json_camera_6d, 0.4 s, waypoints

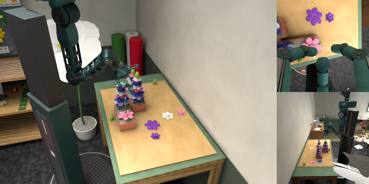R -58 -4 1286, 30 88 36, -38 46 -80, 32, tips 0 -22 145, 25 15 152, 19 -11 99. Base. Camera 1731, -1 -84 -55
{"arm": {"position": [-0.058, -0.004, 1.286], "rotation": [0.874, -0.107, -0.474, -0.380, 0.458, -0.804], "gripper": 0.032, "thumb": [0.000, -0.022, 0.145], "index": [0.025, 0.015, 0.152], "middle": [0.019, -0.011, 0.099]}, "base": [0.000, 0.000, 0.000]}

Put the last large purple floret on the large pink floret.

{"arm": {"position": [-0.022, 0.009, 1.294], "rotation": [0.723, 0.332, -0.606, -0.687, 0.254, -0.681], "gripper": 0.032, "thumb": [0.000, -0.022, 0.145], "index": [0.025, 0.014, 0.153], "middle": [0.019, -0.010, 0.099]}, "base": [0.000, 0.000, 0.000]}
